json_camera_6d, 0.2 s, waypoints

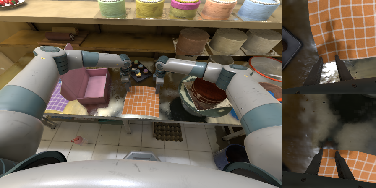R 129 -34 833, 0 58 81, -9 81 -58, 40. L -101 -50 845, 1 58 82, -9 81 -58, 40. Base. Head 3 54. Camera 673, 0 -58 -81
{"right": {"position": [0.129, -0.034, 0.833], "rotation": [0.996, 0.077, -0.054, -0.095, 0.811, -0.577], "gripper": 0.040}, "left": {"position": [-0.101, -0.050, 0.845], "rotation": [0.995, 0.074, -0.059, -0.095, 0.812, -0.575], "gripper": 0.040}, "base": [0.000, 0.000, 0.000], "head": [0.050, 0.948]}

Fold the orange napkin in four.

{"right": {"position": [0.129, -0.032, 0.834], "rotation": [0.995, 0.078, -0.055, -0.095, 0.810, -0.579], "gripper": 0.040}, "left": {"position": [-0.100, -0.048, 0.846], "rotation": [0.996, 0.074, -0.059, -0.095, 0.812, -0.576], "gripper": 0.040}, "base": [0.000, 0.000, 0.000], "head": [0.050, 0.948]}
